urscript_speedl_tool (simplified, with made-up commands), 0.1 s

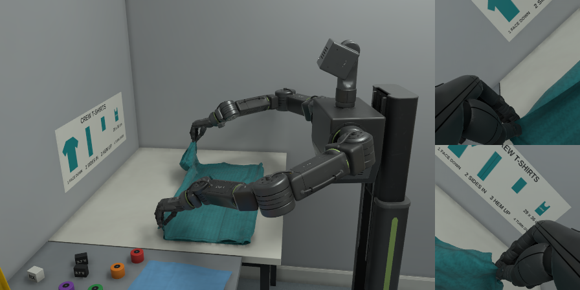R -114 602 1729, -34 94 6, -92 -35 17, 0, tips 12 35 105, 18 43 106, 4 40 106, -10 38 102, -23 39 91. L -200 713 1233, -36 93 6, 92 36 -16, 0, tips 14 -32 105, 19 -43 106, 7 -43 106, -11 -38 102, -23 -40 92. Base. Camera 775, -1 34 94, 100 3 0

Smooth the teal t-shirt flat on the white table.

right: speedl(in_tool([-0.004, -0.091, -0.016, -0.11, 0.03, 0.02]), a=5)
right: rq_move(255)
right: set_thumb([0.000, 0.000, 0.000])
right: set_index([0.000, 0.000, 0.000])
right: set_middle([0.000, 0.000, 0.000])
right: set_ring([0.000, 0.000, 0.000])
right: set_little([0.000, 0.000, 0.000])
left: speedl(in_tool([-0.004, 0.048, -0.014, 0.10, 0.01, -0.01]), a=5)
left: rq_move(253)
left: set_thumb([0.000, 0.000, 0.000])
left: set_index([0.000, 0.000, 0.000])
left: set_middle([0.000, 0.000, 0.000])
left: set_ring([0.000, 0.000, 0.000])
left: set_little([0.000, 0.000, 0.000])
set_base([0.000, 0.000, 0.00])
